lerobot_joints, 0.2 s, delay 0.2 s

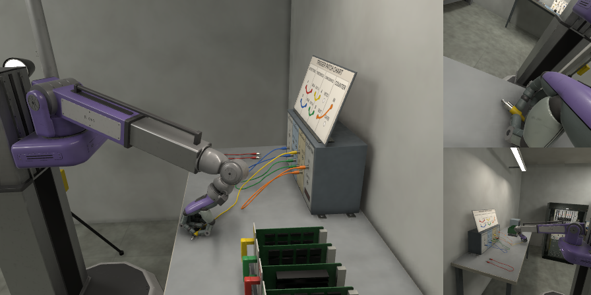R joints 27 76 220 -17 -110 169, 535 -331 -3, -4 -17 -98, -97 24 0, 0, tips 18 35 104, 20 57 103, 6 37 87, -9 31 78, -18 32 70. Torso joints 704. Base. Camera 638 -1113 589, -2 93 -37, 100 0 -5
{"j1.pos": 27.1, "j2.pos": 75.8, "j3.pos": 220.2, "j4.pos": -17.0, "j5.pos": -110.0, "j6.pos": 169.0, "grip.pos": 0, "thumb_x.pos": 17.8, "thumb_y.pos": 35.0, "thumb_z.pos": 104.0, "index_x.pos": 19.6, "index_y.pos": 56.7, "index_z.pos": 103.4, "middle_x.pos": 6.5, "middle_y.pos": 36.5, "middle_z.pos": 86.8, "ring_x.pos": -8.5, "ring_y.pos": 31.5, "ring_z.pos": 78.4, "little_x.pos": -18.2, "little_y.pos": 31.9, "little_z.pos": 70.5, "t1.pos": 704.0, "forward.pos": 0.0, "left.pos": 0.0, "turn_left.pos": 0.0}

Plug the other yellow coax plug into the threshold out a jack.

{"j1.pos": 27.1, "j2.pos": 75.4, "j3.pos": 220.9, "j4.pos": -17.0, "j5.pos": -109.7, "j6.pos": 169.1, "grip.pos": 0, "thumb_x.pos": 21.1, "thumb_y.pos": 59.6, "thumb_z.pos": 86.3, "index_x.pos": 24.7, "index_y.pos": 35.1, "index_z.pos": 86.0, "middle_x.pos": 6.5, "middle_y.pos": 32.9, "middle_z.pos": 79.5, "ring_x.pos": -8.4, "ring_y.pos": 29.7, "ring_z.pos": 71.7, "little_x.pos": -15.9, "little_y.pos": 30.3, "little_z.pos": 63.4, "t1.pos": 703.9, "forward.pos": -0.1, "left.pos": 0.0, "turn_left.pos": 0.0}
